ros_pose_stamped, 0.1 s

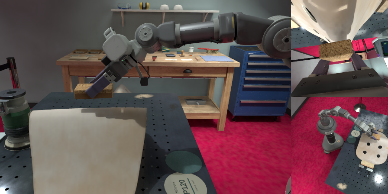R 659 479 1153, 48 59 -65, -77 63 0, 65. Camera 116 805 1366, 65 -67 -36, -71 -70 1
pose: {position: {x: 0.6589, y: 0.4786, z: 1.1531}, orientation: {x: -0.390, y: 0.822, z: 0.178, w: 0.376}}
gripper: {position: 0.0653}

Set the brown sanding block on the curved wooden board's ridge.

pose: {position: {x: 0.6560, y: 0.4992, z: 1.1395}, orientation: {x: -0.389, y: 0.821, z: 0.179, w: 0.378}}
gripper: {position: 0.0553}
